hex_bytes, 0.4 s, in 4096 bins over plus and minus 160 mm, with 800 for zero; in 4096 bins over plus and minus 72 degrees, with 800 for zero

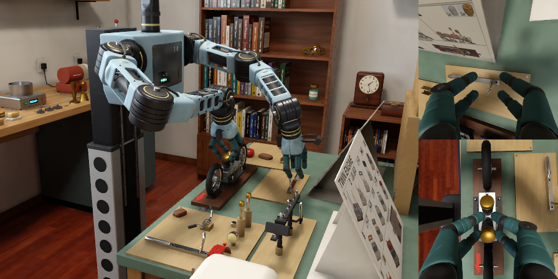R 70 447 1304, 15 93 34, 91 0 -41, 9, tips 19 -13 129, 19 12 129, -19 18 131, -19 -20 131. L 291 479 1247, 25 94 23, -35 31 -88, 36, tips 19 26 131, 19 -26 131, -19 -25 131, -19 25 131. Base. Camera 1370, 1 29 96, 100 -2 0

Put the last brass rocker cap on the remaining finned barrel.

8088088278078037FFEC1800800800800800800800800800800800800800800800800800800AEF800800800800800800800800800800800800800800800
